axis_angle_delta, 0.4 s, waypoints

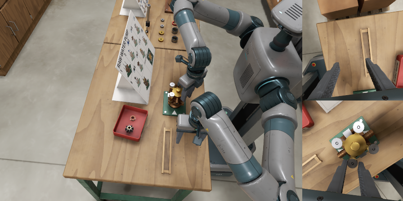R 430 156 127, 1 0 -100, -74 -67 0, 28. L 450 399 170, 0 -1 -100, 100 -6 0, 67. Base. Camera 634 734 944, -4 -56 -83, -100 -2 6

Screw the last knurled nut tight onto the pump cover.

right position: 0.9 -0.6 0.0; rotation: -0.06 0.63 -0.78 0.5; gripper: 2.7
left position: 0.1 -0.4 0.1; rotation: 0.96 0.12 -0.26 0.2
base: 0.0 -0.1 -0.2
